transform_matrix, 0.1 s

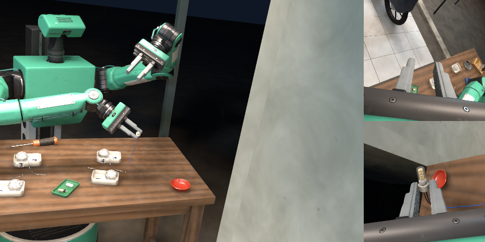R 681 86 211, 72 55 -42, 13 -70 -71, 17. L 757 1 465, 32 -78 -53, -73 -57 39, 30. Base. Camera 1778 -628 787, -72 60 -36, 59 79 15
right matrix: 0.681 0.125 0.722 0.681 -0.457 -0.697 0.553 0.086 0.572 -0.706 -0.417 0.211; gripper: 0.017
left matrix: 0.608 -0.725 0.323 0.757 -0.260 -0.566 -0.783 0.001 0.750 0.392 -0.532 0.465; gripper: 0.030
base: 0.000 0.000 0.000

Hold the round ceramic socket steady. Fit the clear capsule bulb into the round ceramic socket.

right matrix: 0.673 -0.124 0.729 0.683 -0.581 -0.698 0.418 0.128 0.457 -0.705 -0.542 0.201; gripper: 0.009
left matrix: 0.607 -0.726 0.324 0.752 -0.260 -0.566 -0.782 0.012 0.751 0.391 -0.532 0.479
